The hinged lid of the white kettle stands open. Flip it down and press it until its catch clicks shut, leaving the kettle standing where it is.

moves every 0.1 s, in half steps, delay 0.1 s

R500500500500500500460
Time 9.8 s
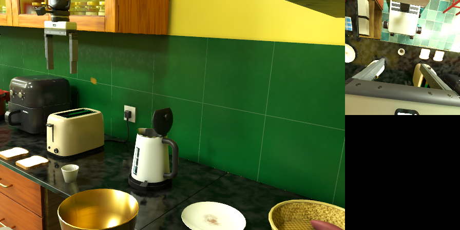C514 R400538555500600500419500559128e354476480

R519506497503500495460
R548516494508500488460
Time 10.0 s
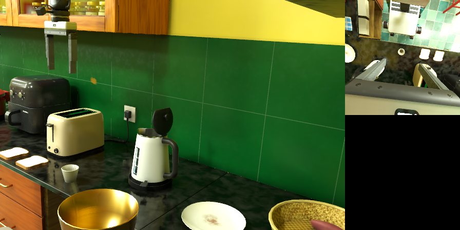C514 R400538555500600500419500559107e354476480

R586528488515500478460
R616536483519500473460
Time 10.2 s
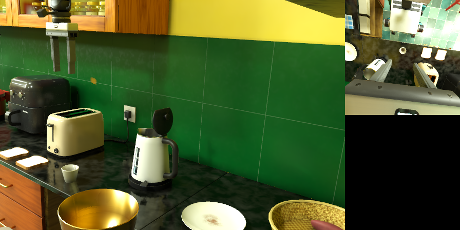C514 R404540554504600502419502559067e354476479

R632538477522500470460
R638536471520500471463
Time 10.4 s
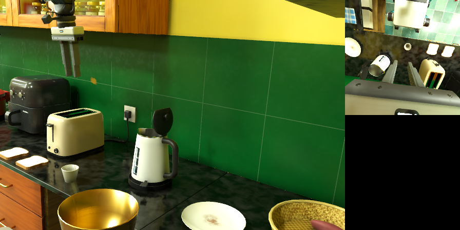C514 R413543553511599508420505559027e353476477

R639536467519500473500
R641534466517500474500
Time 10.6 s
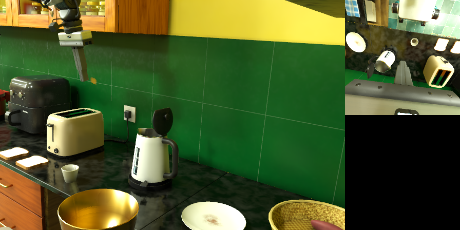C514 R425546551519597513420507560000e353475475

R641534466516500475500
R641534466513500478500
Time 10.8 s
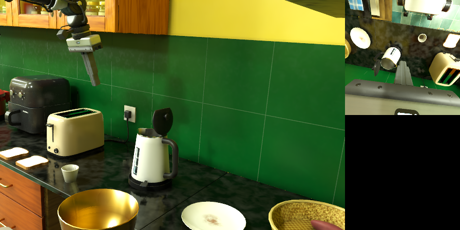C514 R436549548526595518421510560000e354475474

R640538464512500481500
R641538466511500482500
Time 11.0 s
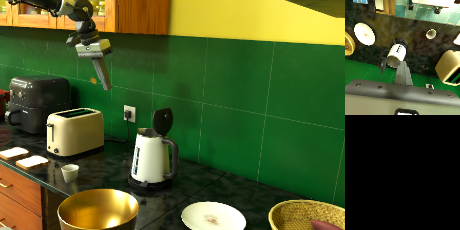C514 R448552545531593521421513560000e356476475

R639540470511500485500
R638542474508500488500
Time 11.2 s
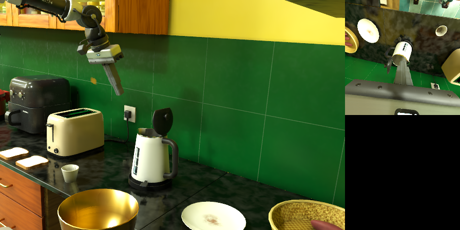C514 R459555542535591524422514561000e360477477

R636548481506500489500
R634554485505502490500
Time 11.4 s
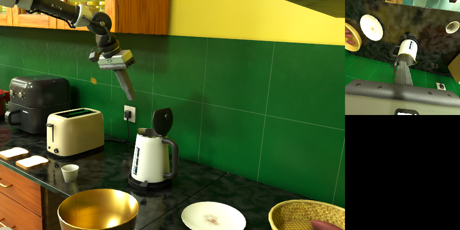C514 R470559540538589526422515561000e365478480

R626560495
R613562504503500495500
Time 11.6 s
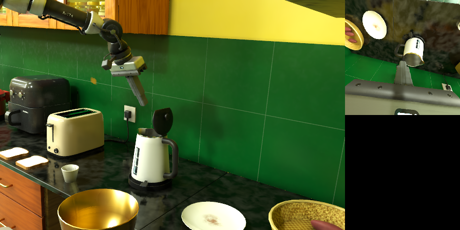C514 R481563539540588527423516561000e372481483

R594558513
R571550517
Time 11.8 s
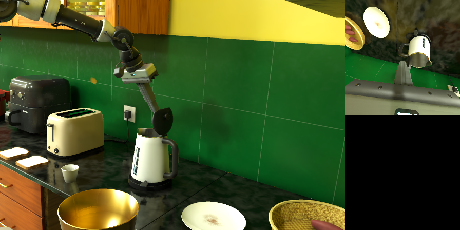C514 R490568539541587527423517561000e380485487

R547536517
R526520511
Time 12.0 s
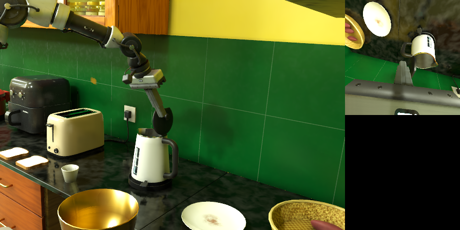C514 R496572540541587528423517561000e386489489

hold
hold
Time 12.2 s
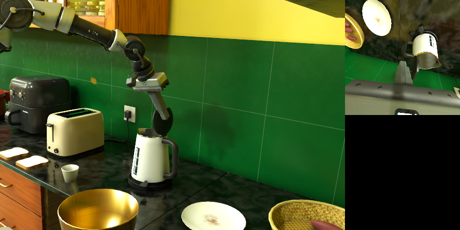C514 R498574541541587528423517561000e389491490

hold
R481502517
R463504533500502500500
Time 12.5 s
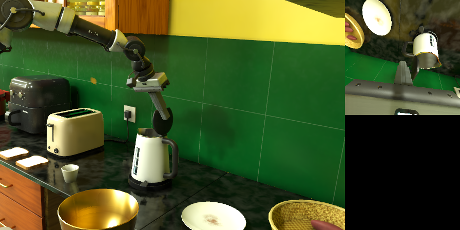C514 R499574541541587528423517561000e389491490

R442506552
R433510557
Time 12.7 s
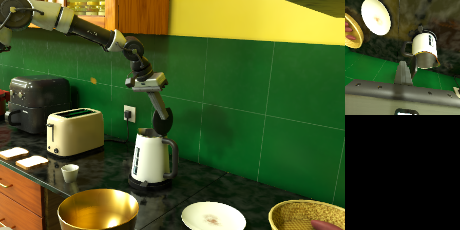C514 R496574543541587528423517561000e388490491

R431518558
R432530555
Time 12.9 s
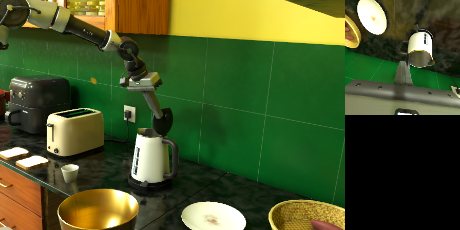C514 R491575548542587528423517562000e385489492

R436546551
R444558545
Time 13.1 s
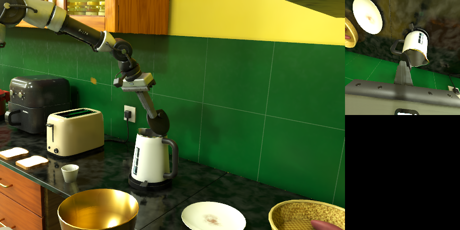C514 R485577553542587528424517562000e381488494

R454566536
R466570528
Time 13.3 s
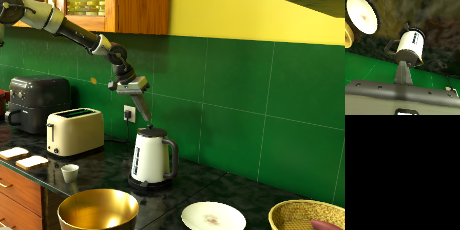C514 R480581557542587528424517562000e379488496

R479560519
R490546509
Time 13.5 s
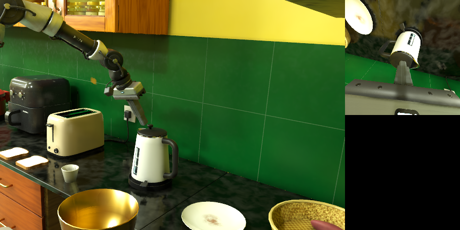C514 R477587559542587527424517562000e379489498

R496530504
R499518501
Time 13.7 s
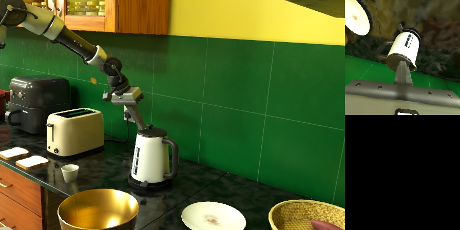C514 R476592561542587527424517562000e380490500

hold
hold
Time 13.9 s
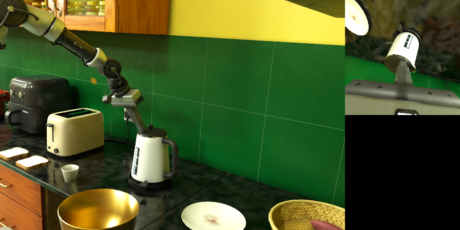C514 R476593561542586528424517562000e380490500

hold
R495476497
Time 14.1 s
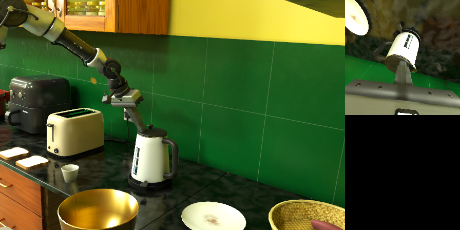C514 R476593561542586528424517562000e380490500

R491442492500500500540
R481400488500500500540
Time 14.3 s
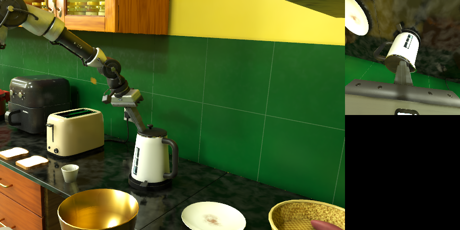C514 R475590560542587528423517562008e379489498

R473374481500500500540
R467370478500500500540
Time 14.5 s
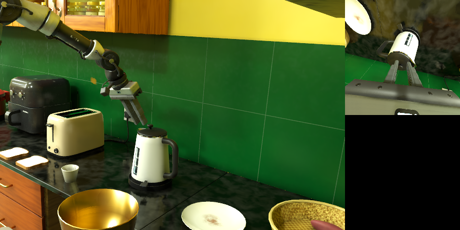C514 R474583559542586528424517562041e377487497

R466380477500500500540
R476416482500500500540
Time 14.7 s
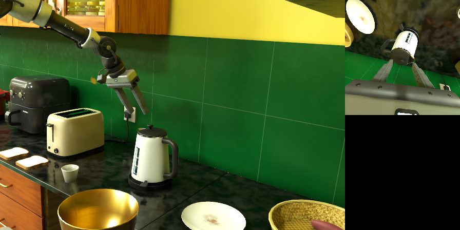C514 R471572558542586528424517562080e372484493

R488456489499500501540
hold
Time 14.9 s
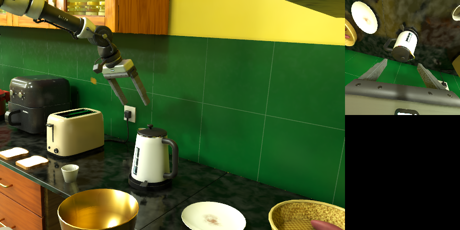C514 R469565556542586528424517562120e368481489

hold
hold
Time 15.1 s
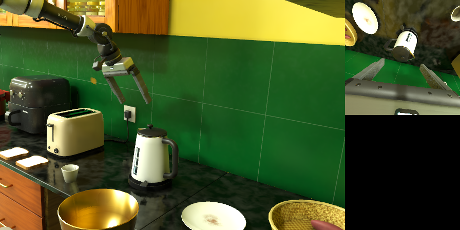C514 R469564556542587528423517562128e368481489

hold
hold
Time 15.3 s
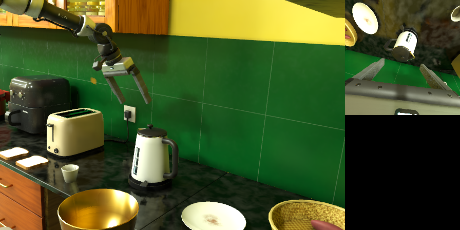C514 R469564556542587527423517562128e368481489

hold
hold
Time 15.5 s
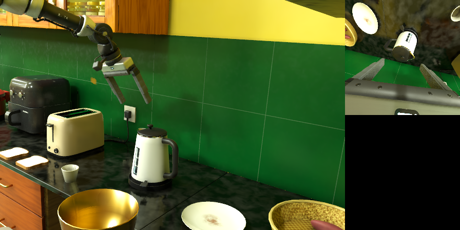C514 R469564556542587527423517562128e368481489

hold
hold
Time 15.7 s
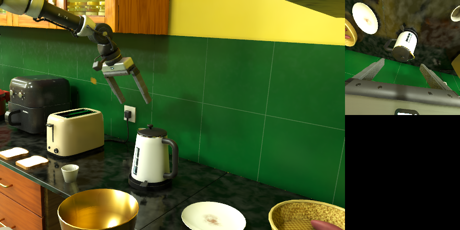C514 R469564556542587527423517562128e368481489

hold
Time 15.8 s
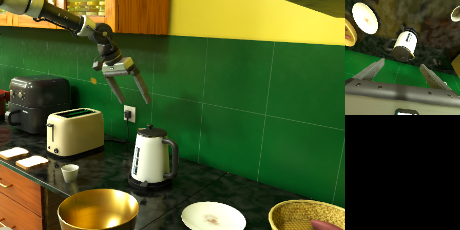C514 R469564556542587527423517562128e368481489

hold
hold
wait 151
done
